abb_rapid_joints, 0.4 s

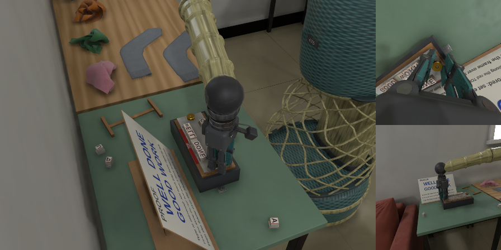R joints 102 -5 80 77 104 82 -49, 695 322 86, 0 0 -100, 78 62 0, 25. Torso joints 486. Camera 973 863 822, -24 -67 -70, -94 35 -2
MoveAbsJ [102.0,-4.8,79.8,77.0,104.4,81.8,-48.7], vmax, fine, tool0;
g_MoveTo 24.5;
Set_torso [486.3];

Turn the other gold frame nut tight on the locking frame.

MoveAbsJ [104.5,-5.9,76.3,75.3,108.1,79.3,-1.2], vmax, fine, tool0;
g_MoveTo 18.7;
